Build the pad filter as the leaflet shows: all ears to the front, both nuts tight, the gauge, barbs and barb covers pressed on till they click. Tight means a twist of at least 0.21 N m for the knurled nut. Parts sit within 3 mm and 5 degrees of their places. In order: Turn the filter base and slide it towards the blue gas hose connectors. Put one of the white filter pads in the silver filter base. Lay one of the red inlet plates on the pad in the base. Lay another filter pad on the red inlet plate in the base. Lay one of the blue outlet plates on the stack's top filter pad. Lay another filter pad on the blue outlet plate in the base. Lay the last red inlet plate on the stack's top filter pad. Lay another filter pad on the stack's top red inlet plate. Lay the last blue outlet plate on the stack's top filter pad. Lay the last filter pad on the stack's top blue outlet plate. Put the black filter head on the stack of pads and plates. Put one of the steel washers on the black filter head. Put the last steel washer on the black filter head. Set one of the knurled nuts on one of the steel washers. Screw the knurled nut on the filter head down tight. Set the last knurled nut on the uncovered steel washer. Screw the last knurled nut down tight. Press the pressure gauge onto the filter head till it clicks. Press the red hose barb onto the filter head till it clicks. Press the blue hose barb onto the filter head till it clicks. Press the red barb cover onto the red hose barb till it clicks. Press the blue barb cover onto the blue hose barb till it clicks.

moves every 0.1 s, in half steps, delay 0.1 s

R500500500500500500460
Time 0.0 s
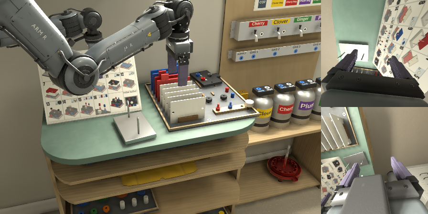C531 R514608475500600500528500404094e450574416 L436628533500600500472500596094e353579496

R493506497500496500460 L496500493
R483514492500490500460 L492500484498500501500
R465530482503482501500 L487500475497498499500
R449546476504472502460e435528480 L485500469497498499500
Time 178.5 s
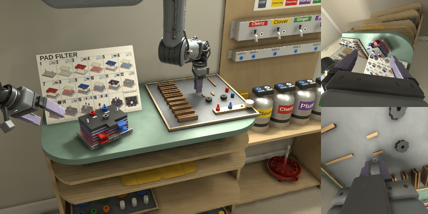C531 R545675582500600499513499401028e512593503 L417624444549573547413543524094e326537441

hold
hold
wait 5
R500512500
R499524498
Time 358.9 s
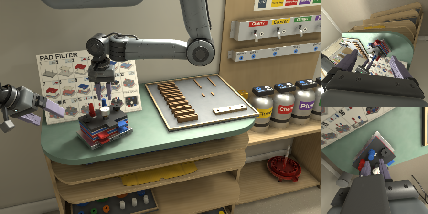C531 R447644509500600500600500504028e537591499 L417624444549573547413543524094e325537441

R561472421
R558474423
R544480439
R529488460
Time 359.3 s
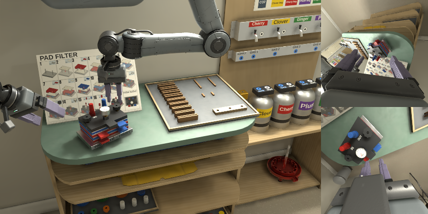C531 R459637491500600500600500504028e548586509 L417624444549573547413543524094e325537441

R515494479
hold
hold
hold
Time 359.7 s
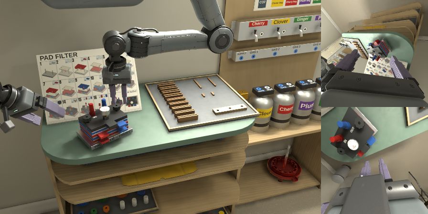C531 R464635486500600500600500504028e550585512 L417624444549573547413543524094e325537441

hold
hold
hold
hold
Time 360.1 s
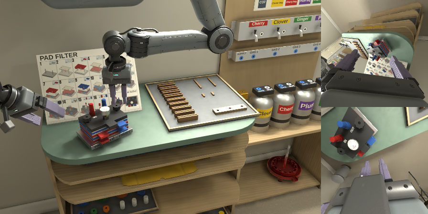C531 R463635486500600500600500504028e550585512 L417624444549573547413543524094e325537441

hold
hold
hold
hold
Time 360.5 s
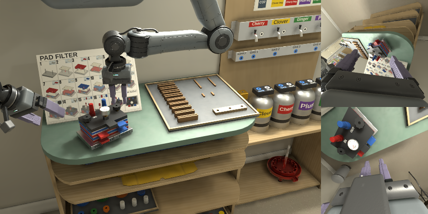C531 R463636486500600500600500504028e550585512 L417624444549573547413543524094e325537441

done
